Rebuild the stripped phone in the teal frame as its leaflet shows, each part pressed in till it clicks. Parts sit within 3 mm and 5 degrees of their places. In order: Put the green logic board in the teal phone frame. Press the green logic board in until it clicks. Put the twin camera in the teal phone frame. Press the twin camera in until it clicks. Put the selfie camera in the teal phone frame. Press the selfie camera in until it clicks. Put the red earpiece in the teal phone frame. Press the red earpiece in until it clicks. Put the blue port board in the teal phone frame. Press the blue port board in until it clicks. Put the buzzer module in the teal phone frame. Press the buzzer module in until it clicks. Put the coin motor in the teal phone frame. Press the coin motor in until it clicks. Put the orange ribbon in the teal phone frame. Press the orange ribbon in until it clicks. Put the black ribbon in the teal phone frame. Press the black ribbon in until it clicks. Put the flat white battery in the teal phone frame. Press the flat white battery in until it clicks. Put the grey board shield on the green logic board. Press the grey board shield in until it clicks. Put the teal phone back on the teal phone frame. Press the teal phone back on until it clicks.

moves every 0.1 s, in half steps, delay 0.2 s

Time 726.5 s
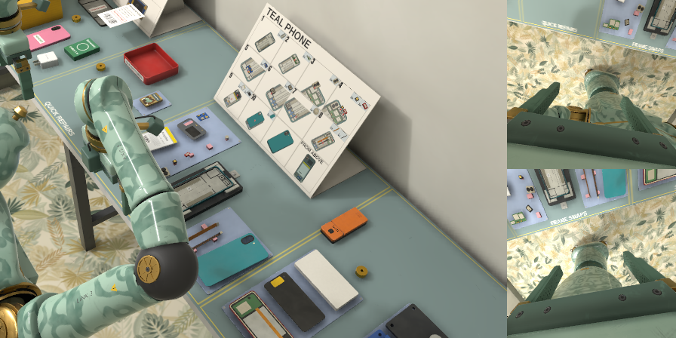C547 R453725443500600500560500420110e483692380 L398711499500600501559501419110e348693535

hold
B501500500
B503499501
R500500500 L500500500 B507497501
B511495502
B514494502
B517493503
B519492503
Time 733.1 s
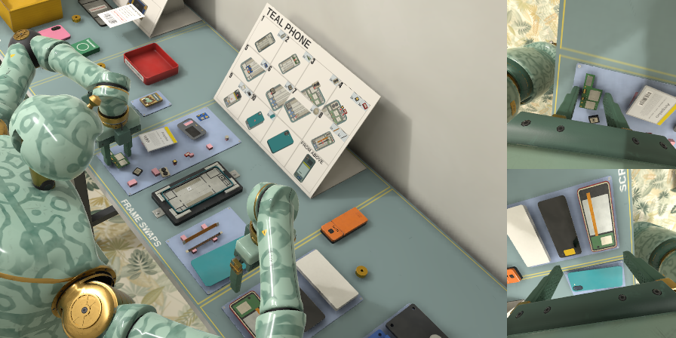C547 R526764426500600500422500438110e524725355 L441783516500600500580500560033e385739560

L500492500
L500482500
L508472497
L523468491
L546472486
L573476479
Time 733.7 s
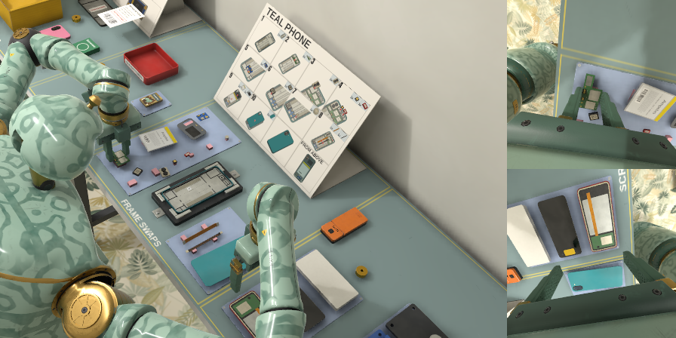C547 R525764426500600500421500438110e524725355 L443779516500600500580500560033e388736560

L592480474
L600486473500498500500
L600492473
L598498472
L598500472e584502457
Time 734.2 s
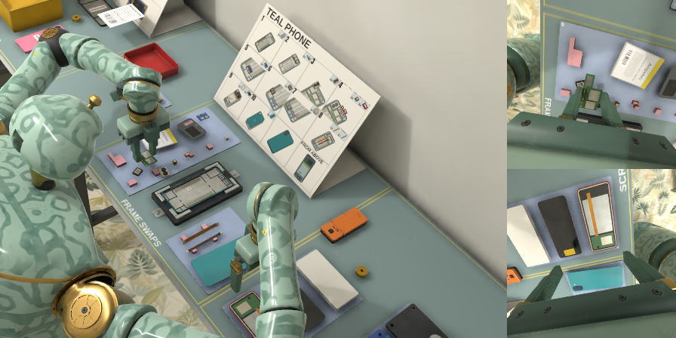C547 R526764426500600500421500438110e524725355 L464774510499600500579501561033e411732554

L600502473
L600506473
L598510472500500498500
L586514477
L563518484
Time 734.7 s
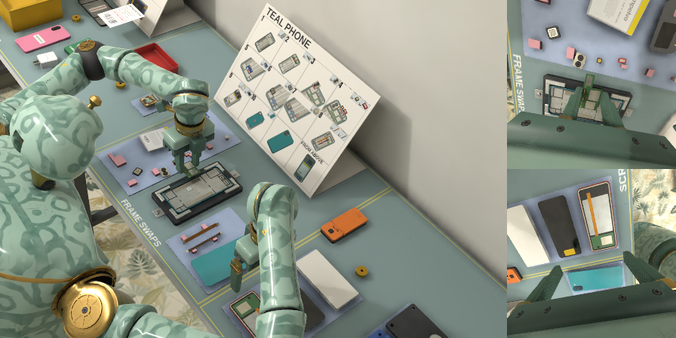C547 R526764426500600500421500438110e524725355 L490775504499600500579501561033e432731540

L536518491
L515516496
L504510501
hold
L498500500
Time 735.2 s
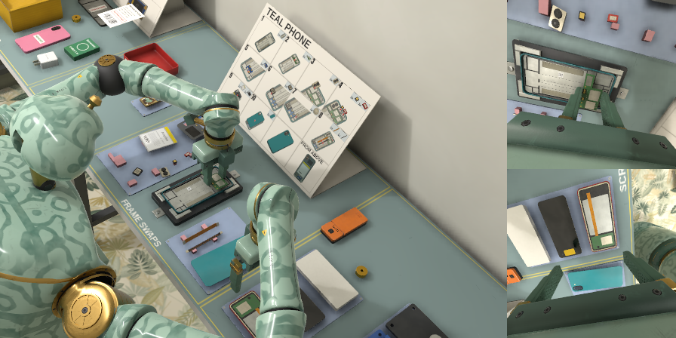C547 R526764426500600500422500438110e524725355 L501780501499600500579501561033e438733534

hold
hold
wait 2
L498496500
hold
hold
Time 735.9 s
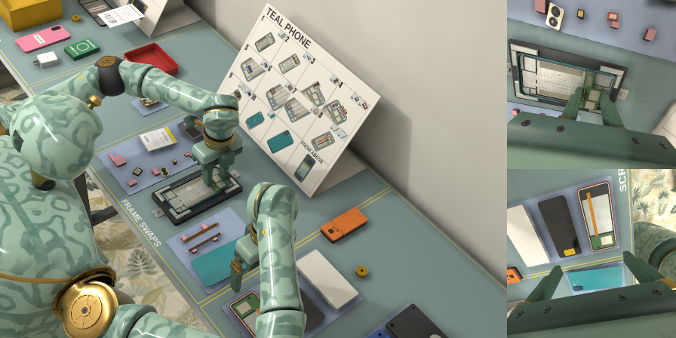C547 R526764426500600500421500438110e524725355 L501780501500600500579500561033e438733535

hold
L500502502
L499506504
L500508502
L498506500500500500504
hold
L498500500
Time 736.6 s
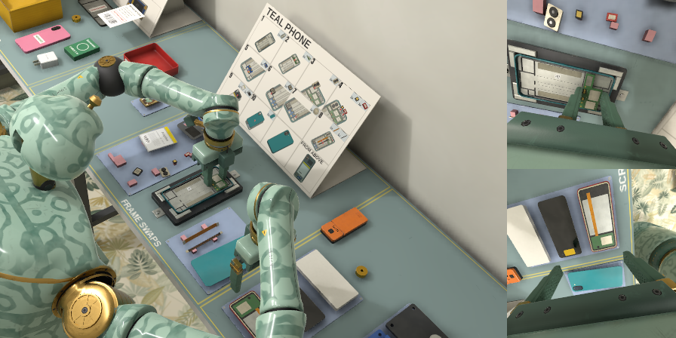C547 R526764426500600500421500438110e524725355 L501781501500600500579500561033e438733535

hold
L500500500
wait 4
L498492500
L498488500500500498463
L498490500
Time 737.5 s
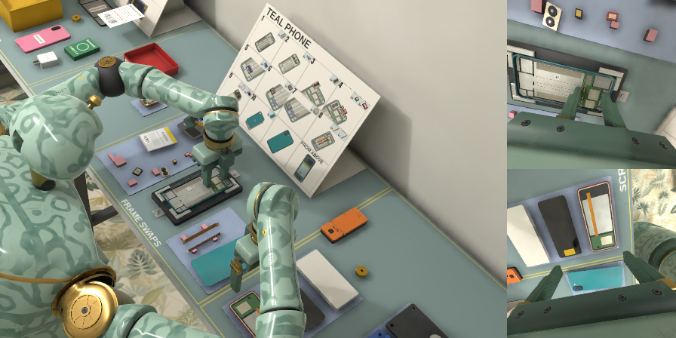C547 R526764426500600500421500438110e524725355 L501781501499600500579500561037e438734535

L498496500500500500500
hold
L500500498
L500506498
L500516498
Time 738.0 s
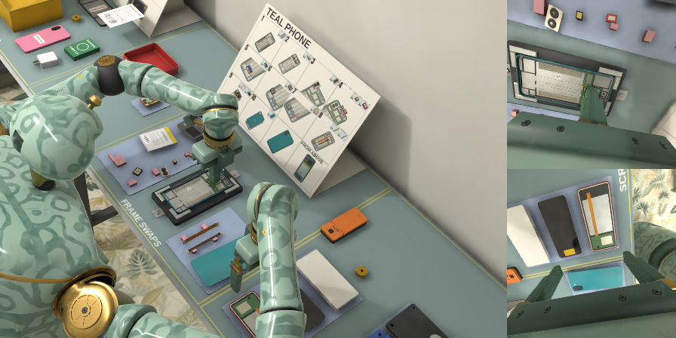C547 R526764426500600500421500438110e524725355 L501780501500600500579500561000e438733535

L500522500
L498524500
L498528500
L498524500
L498514500
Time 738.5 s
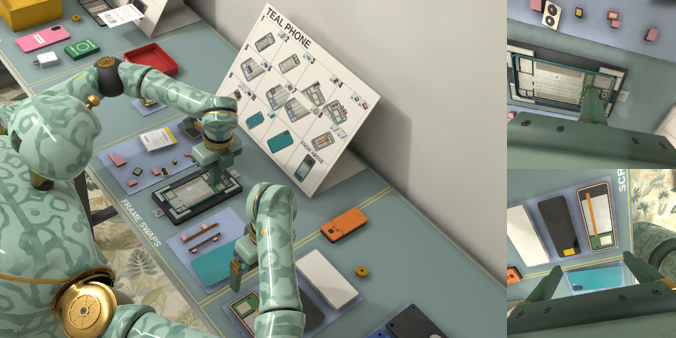C547 R525764426500600500422500438110e524725355 L502782501501600500579499561000e438734535

L500504500500500502500
L500502500
hold
L498502500
hold
L498500500
